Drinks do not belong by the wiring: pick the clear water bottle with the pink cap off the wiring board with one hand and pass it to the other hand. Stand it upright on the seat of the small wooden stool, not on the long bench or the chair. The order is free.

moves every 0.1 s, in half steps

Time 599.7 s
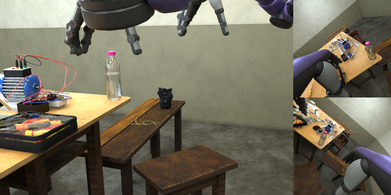C515 R563520614500600500407500538168t526482716i537682718m507683719r478684713l451681680e680505667 L467525508500600500593500462168t526519716i537318718m507317719r478316713l451319680e491485378

R502498500t500501500i500499500m500499500r500499500 L502498498t500499500i500501500m500501500r500501500
R502498500t500509501i500491501m500491500r500491500l500494504 L502498504500502500500t500491501i500509501m500509500r500509500l500507504
R502500498496500502500t500512501i500486501m500488500r500488500l500491505 L502498512500504500500t500487501i500514501m500512500r500512500l500509505
R500504498492502504500t500515501i500487500m500488500r500488500l500494503 L501498524500508500500t500485501i500513500m500512500r500512500l500509505
R498506498488502508500t500513500i500489500m500488500r500488500l501496502 L501498538500512500500t500487500i500511500m500512500r500512500l501509504
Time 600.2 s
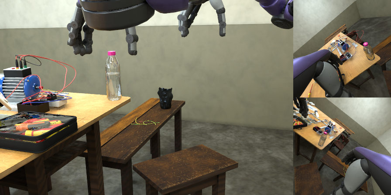C515 R562521614499600497408500539144t526497718i537666719m507669719r478670713l451671685e682505667 L467525512501600499591499458144t527502718i537334719m507331719r478330713l451330686e491485379

R494508496484502511500t500513500i500488500m500488500r500488500l501491504 L500498554500516502500t499487500i500512500m500512500r500512500l501510504
R494512496480502513500t500512500i500488500m500488500r500488500l500488505 L501498566502522502500t500488500i500512500m500512500r500512500l500511504
R494516498479504515500t500513500i500488500m500488500r500488500l500489504e562504496 L499496568502522502500t500487500i500512500m500512500r500512500l499513502
R494516498477504517500t500511500i500488500m500488500r500488500l500489502e568490493 L499498566504522502500t500489500i500512500m500512500r500512500l499511500
R496514500479506515500t500509500i500495500m500488500r500489500e566490495 L500496562506520504500t500490500i500512500m500512500r500512500l499508499
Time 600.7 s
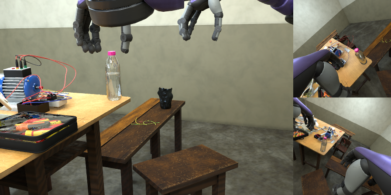C515 R559525612488597479408497540104t526517718i537646719m507649719r478649713l452653691e699503666 L466525529502600497580497441104t526483718i537354719m507351719r478351713l452353691e491484391

R498512500481506515500t500503500i500495500m500495500r500495500l500495500e552498492 L500498554506516504500t500490500i500512500m500512500r500512500l500510499
R498514500482506513500t500503500m500496500r500496500l500496500 L500500550506514504500t500490500i500511500m500512500r500512500l500505500
R500516502482506513500t500502500i500497500m500499500r500498500 L500500546506514504500t500491500i500505500m500505500r500505500l500505500
R502516502482504511500t500499500i500499500r500499500l500499500e527530485 L502498544506514504500t500498500i500503500m500505500r500505500e503508528
R504516500484504511500t499500500m500499500e513556481 L502498540506512504500t500498500m500504500
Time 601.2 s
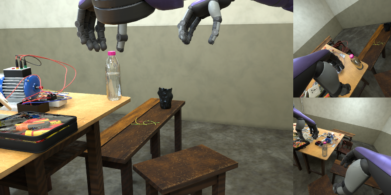C515 R556528610478591465410495543097t527520718i537643719m507644719r478644713l452648691e715499664 L465525541501600498572498430080t526471718i536366719m507363719r478363713l452361691e492484400

R502516498484504511500e503576478 L502498540504512502500t500498500i500503500m500502500l500501500
R498520496480504513500t500501500l500499500e499600468 L500500548504516502500t500499500i500501500m500501500
R496526496476504513500e502608460 L498498556504518502500t500496500i500503500m500502500
R496528496475504515500 L500496560504518502500t500499500i500499500m500501500
R496528496477504515500 L500494560506518504500
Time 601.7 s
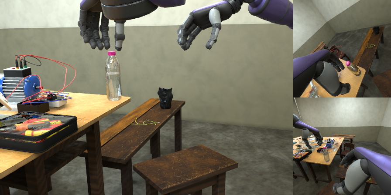C515 R554533609465578448412492548096t526521718i537643719m507643719r478644713l452647691e723525652 L465525556502600497558497419074t527468718i536368719m507368719r478366713l452362691e494482411

R498528494477504515500 L500496554506516504500
R498528494475504515500 L500498550506514504500t500501500
R498530496474504513500 L500498548506514504500
R496530498474504513500 L502498542506512504500
R496528496475504515500 L501498536506510504500
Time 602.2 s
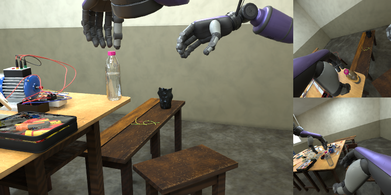C515 R551540607454558433415492552096t526521718i537643719m507643719r478644713l452647691e730545636 L464525569501600498546498411076t526469718i536367719m507367719r478366713l452362691e497481423

R498530496475506515500 L501498528504508502500
R500532496475506515500 L501498524504506502500
R498532496475506515500 L501496520504506502500
R498532496474506513500 L503498514504504502500
R498530496474506513500 L502498510504502502500
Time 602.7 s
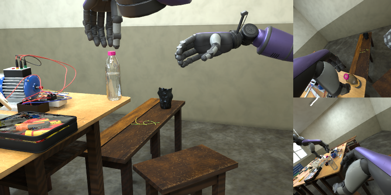C515 R549547606445534424418493557096t526521718i537643719m507643719r478644713l452647691e733561618 L463525575501600499540499408076t526469718i536367719m507367719r478366713l452362691e500481429

R498530496477504515500 L502498506502502502500
R498532494477504515500 L502498504502502502500
R498532496474506513500 L502498504
R498530496476504511500 L504498502
R498524496480504511500
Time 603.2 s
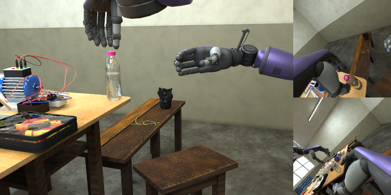C515 R548553605439508421420494560096t526521718i537643719m507643719r478644713l452647691e730576596 L463525577500600500539500408076t526469718i536367719m507367719r478366713l452362691e500481429

R498518496484504509500
R500512496488502504500
R500508498494500502500 L502496500
R502504500498500500500
R502500500
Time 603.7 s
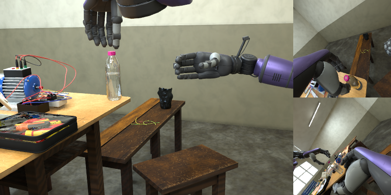C515 R547556604438499421421496562096t526521718i537643719m507643719r478644713l452647691e727582586 L463525577500600500539500408076t526469718i536367719m507367719r478366713l452362691e500481430

hold
hold
hold
hold
R504498498 L504496498
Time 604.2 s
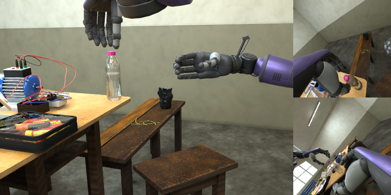C515 R547556604438500421421496562096t526521718i537643719m507643719r478644713l452647691e727581587 L463525577500600500539500408076t526469718i536367719m507367719r478366713l452362691e500481430

R504496498 L506496496
hold
hold
hold
L502502500t500495500i500505500m500505500r500505500l500506500
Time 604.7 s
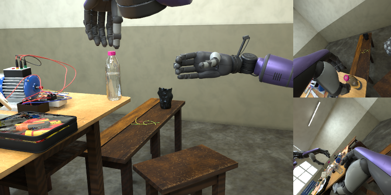C515 R547555604438500421421496562096t526521718i537643719m507643719r478644713l452647691e727581587 L464525577500600500539500408076t526469718i536367719m507368719r478366713l452362691e500482429

L502504500
L502512498i500505500m500505500r500505500l500506500
L502520498t500496500i500505500m500505500r500505500l500506500e506514512
L502528498t500496500i500505500m500505500r500505500l500505500e506518512
L500528498t500496500i500505500m500505500r500505500l500505500e506518512
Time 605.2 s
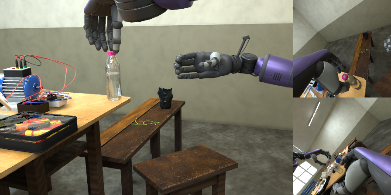C515 R547555604438500421421496562096t526521718i537643719m507643719r478644713l452647691e727581587 L463531577500600500539500408059t527462718i536376719m507377719r478375713l452373691e500483429

L500526498t500496500i500505500m500505500r500505500l500505500
L500524498t499496500i500505500m500505500r500505500l500505500
L502516498t499495500i500505500m500505500r500505500l500505500
L502510498t500495500i500505500m500505500r500505500l500505500
Lt500495500i500505500m500505500r500505500l500505500
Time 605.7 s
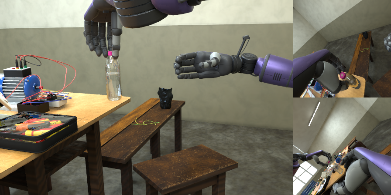C515 R547555604438500421421496562096t526521718i537643719m507643719r478644713l452647691e727581587 L463536577500600500539500408046t526456718i536384719m507384719r478382713l452380691e500487428

Lt500495500i500505500m500505500r500505500l500505500
Lt500495500i500505500m500505500r500505500l500505500
Lt500495500i500505500m500505500r500505500l500505500
Lt500495500i500505500m500505500r500505500l500505500
Lt500495500i500505500m500505500r500505500l500505500
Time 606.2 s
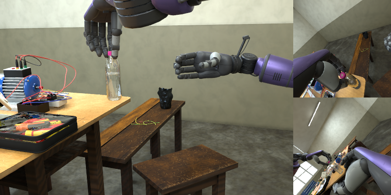C515 R547555604438500421421496562096t526521718i537643719m507643719r478644713l452647691e727581587 L463536577500600500539500408028t527447718i536392720m507393719r478391713l452389691e500487428

Lt500495500i500501500m500505500r500505500l500505500
Lt500495500m500505500r500505500l500505500
Lt500498500i500502500m499500500r500506500l500505500
Lt500489497i500509498m500502498l500503500
Lt501480494i500513496m500505497
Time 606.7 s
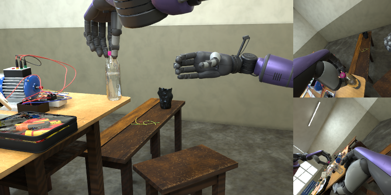C515 R547555604438500421421496562096t526521718i537643719m507643719r478644713l452647691e727581587 L463536577500600500539500408022t527443718i537394720m507395719r478399713l452396691e500487428

Lt501479494i500513496
Lt502480494i499514496m500507498r500502500l500501500
hold
Ll500501500
Lm501507497
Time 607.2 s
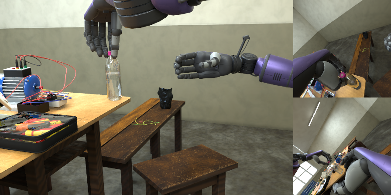C515 R547555604438500421421496562096t526521718i537643719m507643719r478644713l452647691e727581587 L463536577500600500539500408021t526442717i537394720m506396719r478401713l452397691e500487428

hold
hold
hold
L502490500
L502478500
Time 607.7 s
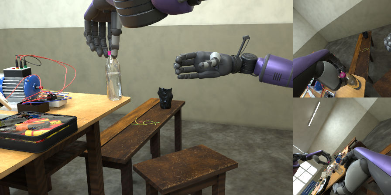C515 R547555604438500421421496562096t526521718i537643719m507643719r478644713l452647691e727581587 L463536577500600500539500408021t527442717i537394720m507396719r478401713l452398691e500486428

L504462498500502500500t502479493i499515495
L510446498t502476493i499517495m500508497
L528432501500506500500t502473491i499518494m500509496
L550430504500514500500t503472490i499519493
L578450505502518502500e502486512
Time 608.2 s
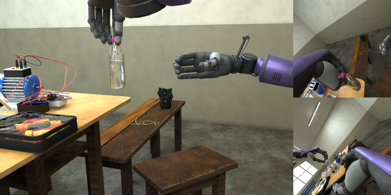C515 R547555604438500421421496562096t526521718i537643719m507643719r478644713l452647691e727581587 L468523577500600501534501406020t526441717i537394720m506396719r478401713l452398691e500481429

L598476506502520502500t503473491m501510496
R502498496 L608498504500522500500
R498498496 L606504506500524498500
R496498490 L606510506500524496500
R493498486 L606514506500522496500
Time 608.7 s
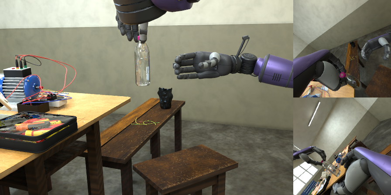C515 R546555603438500421421496562096t526521718i537643719m507643719r478644713l452647691e727582587 L497522579498600503513504401020t526441717i538394720m506396719r478401713l452398691e499485427

R489498480 L604522508500522496500e513530520
R485498479 L602530506500520498500e513532520
R483498477 L600532506500514498500e513534520
R485500477 L598536506e515536521
R489500480 L586534507e515532521
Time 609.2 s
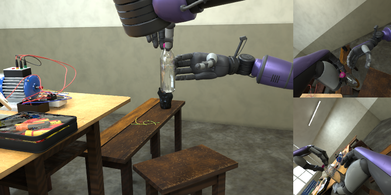C515 R542555597439500421421496561096t526521718i537643719m507643719r478644713l452647691e725583587 L523531581498600504502504400020t526441717i538394720m506396719r478401713l452398691e501491430

R491498486 L570528503e513528518
R496500490 L548520500e511522514
R498498492 L528512499e508520510
L512500500e504510504
R502498498
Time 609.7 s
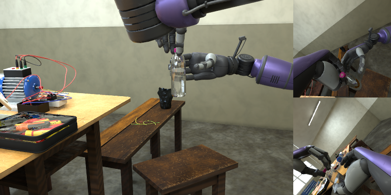C515 R540555595438500421421496562096t526521718i537643719m507643719r478644713l452647691e724583587 L532536581499600504502504400020t526441717i538394720m506396719r478401713l452398691e503495432

L502496500
hold
hold
hold
R498498492t500505500i500495500m500495500r500495500l500495500
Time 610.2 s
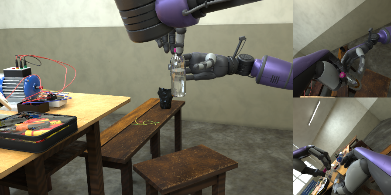C515 R540555595438500421421496562096t526521718i537643719m507643719r478644713l452647691e724583587 L532536582500600504501504400020t526441717i538394720m506396719r478401713l452398691e503495432

R491498482
R481498471t500505500i500495500m500495500r500495500l500495500
R472498461t500504500i500495500m500495500r500495500l500495500
R468498455t500504500i500495500m500495500r500495500l500495500
R468498455t500504500i500495500m500495500r500495500l500495500
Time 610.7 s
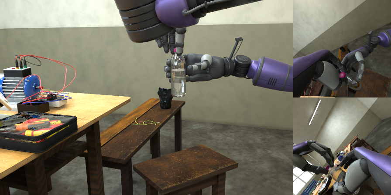C515 R533555586439500421421496561079t526528718i537634720m507634719r478635713l452638691e720584586 L532536582500600504501504400020t526441717i538394720m506396719r478401713l452398691e503495432

R477498467t500504500i500495500m500495500r500495500l500495500
R487498478t500504500i500495500m500495500r500495500l500495500 Lt504473491i498520493
R498498490t500504500i500495500m500495500r500495500l500495500
R502500496t500504500i500495500m500495500r500495500l500495500
Rt500504500i500495500m500495500r500495500l500495500
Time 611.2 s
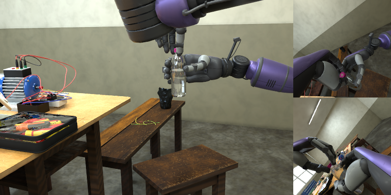C515 R530555582438500421421496562067t527534718i536626719m507626719r478628713l452630691e717585585 L532536582500600504501504400020t527441717i538394720m507396719r478401713l452398691e503495432

Rt500504500i500495500m500495500r500495500l500495500
Rt500505500i500495500m500495500r500495500l500495500
Rt500505500i500495500m500495500r500495500l500495500
Rt500499500i500499500m500495500r500495500l500495500
Rt500504499i500498499m500499499r500494500l500495500
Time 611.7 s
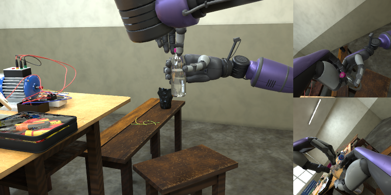C515 R530555583438500421421496562058t527536718i536621720m507619720r478619713l452621691e718585585 L532536582500600504501504400020t527441717i538394720m507396719r478401713l452398691e503495432

Rt500512498i500495499m500499499
Rt500519497i500492499m500498499r500498500
Rt501520496i500491498m500496499r500497499
Rt501520496i500490498m500495499l500499500
hold
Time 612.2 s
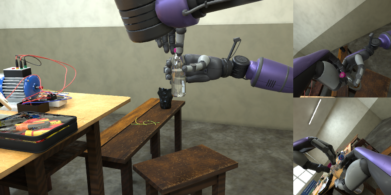C515 R530555582438500421421496562052t527540717i537619719m507618719r478618713l452618691e718585585 L532536582500600504501504400020t527441717i538394720m507396719r478401713l452398691e503495432

Rl500499500
Lt502480494i498515495m501508497
L504498498t501493498i499505498m500503499
R502500500 L504500498t500501500i500499500m500499500r500499500l500499500
Lt500502500i501498500m500498500r500497500l500497500
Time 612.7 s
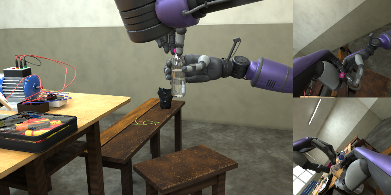C515 R531556582438500421421496562052t526540717i537618719m507618719r478618713l452618691e718585585 L532536582500600504501504400022t527443717i537393720m506395720r478401713l452397691e503495432

L502498498t500503500i500497500m500497500r500496500l500496500
R502498498 Lt500504500i500497500m500496500r500495500l500495500
R502500498 L502496498t500511500i500489499m500490499r500487499l499483500
R502508498 L502486498t500518500i500482499m501481499r500479500l500479500
R502520500 L502474496t500524500i499478499m501482499r500474500l502479501
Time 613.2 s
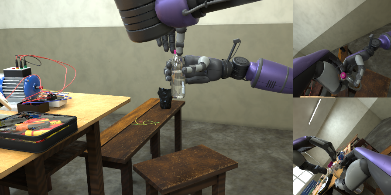C515 R530558582438500421421496562051t526541717i537618719m507618719r478618713l452618691e717586585 L532535581500600504501504400056t527459717i537376719m507378719r478381713l451375691e503495432

R504546500 L498450488t500525500i499477500m500480500r500470501l501475500
R506568502 L493436472t500523500i500478500m500478500l500473500
R510590504 L480436445m500480500r500483500l499481499
R512602504 L469448421
R512610502 L467464415
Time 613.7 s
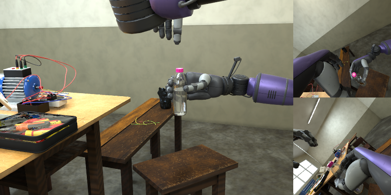C515 R532580584438499421421495562051t526541717i537618719m507618719r478618713l452618691e716589573 L526520569499600506502506400110t527486717i537350719m507350719r478350713l452346691e499489424

R512608504500502500500 L471478423e480500439
R514608505 L480492445
R514610505502500498500e474508495 L489494466
R514608505e477502517 L497496486
R512608506e477500529 L500498496
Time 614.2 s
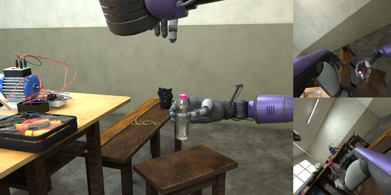C515 R536609585438498421422494562051t526541717i537618719m507618719r478618713l452618691e711593562 L522518558500600505502505400110t526486717i537350719m507350719r478350713l452345691e495489412

R510608504e473502529
R508606502e469502533
R508592502e469500535
R504572502e467500525
R502550500e473502517
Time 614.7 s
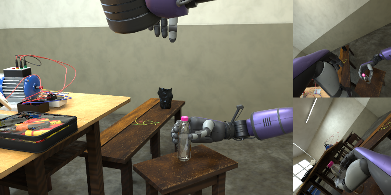C515 R537634586438497422422494562051t526541717i537618719m507618719r478618713l452618691e704594566 L522518558500600504501504400110t526486717i537350719m507350719r478349713l452345691e495488413

R502532498e478502513
R502520498e482502511
R502516498e482500511
hold
hold
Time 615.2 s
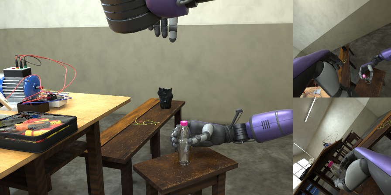C515 R537638586438499421422494562051t528541717i537619719m507618719r478618713l452618691e701594566 L522518558499600504501504400110t526486717i537350719m507350719r478349713l452345691e495488413

R504506502
hold
Rt500513498i499493498m500497499
R504504500t499504500i500498500m500499500r500499500
R504502500t499499500i500501500m500501500r500501500l500501500
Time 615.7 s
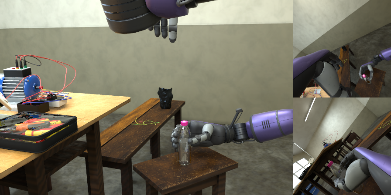C515 R537638586438500421421494562053t528540718i537619720m507618719r478618713l452618691e702594566 L522518558500600504501504400110t526486717i537350719m507350719r478349713l452345691e495488413

Rt499498500i500502500m500502500r500503500l500503500
Rt500498500i500503500m500504500r500504500l500504500
R502498500t500497500i500504500m500504500r500504500l500505500
R502496502t499489500i500513500m500513500r500515500l500518500
R508494508t498479499i500520500m500520500r500522500l501520500
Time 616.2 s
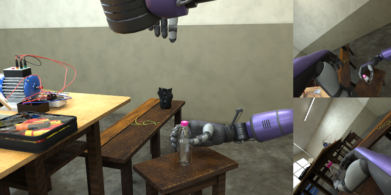C515 R537638586438500422422495562067t528533718i537627720m507626719r478626713l452627691e702594566 L522518558500600504501504400110t526486717i537350719m507350719r478349713l452345691e495488413

R515494515t498475499i500524499m500521500r500524500l500528500
R527492533t499476500i500525500m500523500r500522500l500524498
R540486546t500487500m500519500r500517500l500516497
R552474562l500508497
R557460568e526484549
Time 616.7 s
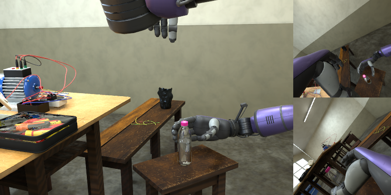C515 R547634598438500422422495562129t526504717i537659720m507660719r478660713l452661689e708592571 L522518558500600504501504400110t526486717i537350719m507350719r478349713l452345691e495488413

R553444566e532480553
R546432558e534480547
R536430543e526482539
R527438531e517486531
R517454517e503494522
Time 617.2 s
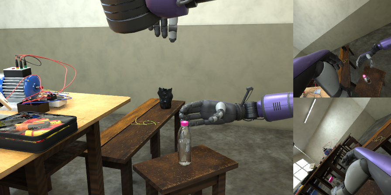C515 R557618610438502422422495562130t526504717i537659720m507660719r478660713l452660690e722586580 L522518558500600504501504400110t526486717i537350719m507350719r478349713l452345691e495488413

R510472510e491500514
Re480504509
R502496500
hold
hold
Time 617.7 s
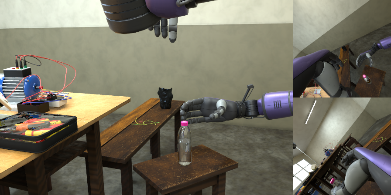C515 R557616611438500422422495562130t526504717i537659720m507660719r478660713l452660690e723585581 L522518558500600504501504400110t526486717i537350719m507350719r478349713l452345691e495488413

hold
hold
hold
hold
hold
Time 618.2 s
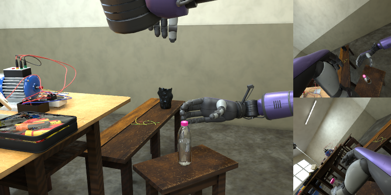C515 R557616611438500421422495562130t526504717i537659720m507660719r478660713l452660690e723585581 L522518558500600504501504400110t526486717i537350719m507350719r478349713l452345691e495488413

R502498500
hold
hold
hold
hold
